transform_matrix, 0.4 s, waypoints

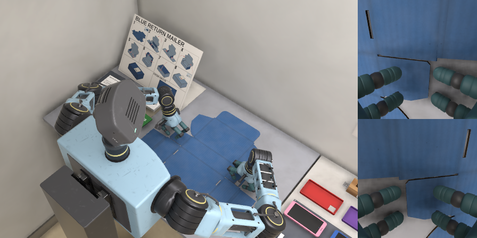R 493 -168 1, 0 26 -97, 0 97 26, 34, tips 19 -25 110, 19 25 110, -19 25 110, -19 -25 110. L 492 182 1, 0 -26 -97, 0 97 -26, 34, tips 19 25 110, 19 -25 109, -19 -25 109, -19 25 109. Base. Camera -309 -546 1410, 48 43 -77, 66 -75 0
right matrix: -1.000 -0.004 -0.001 0.493 -0.004 0.966 0.258 -0.168 0.000 0.258 -0.966 0.001; gripper: 0.034; thumb: 0.019 -0.025 0.110; index: 0.019 0.025 0.110; middle: -0.019 0.025 0.110; ring: -0.019 -0.025 0.110
left matrix: -1.000 -0.002 -0.002 0.492 -0.001 0.966 -0.260 0.182 0.003 -0.260 -0.966 0.001; gripper: 0.034; thumb: 0.019 0.025 0.110; index: 0.019 -0.025 0.109; middle: -0.019 -0.025 0.109; ring: -0.019 0.025 0.109
base: 0.000 0.000 0.000

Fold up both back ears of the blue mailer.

right matrix: -1.000 -0.004 -0.001 0.493 -0.004 0.966 0.258 -0.167 0.000 0.258 -0.966 -0.001
left matrix: -1.000 -0.002 -0.003 0.493 -0.001 0.966 -0.260 0.181 0.003 -0.260 -0.966 -0.002; index: 0.019 -0.025 0.110; middle: -0.019 -0.025 0.110; ring: -0.019 0.025 0.110
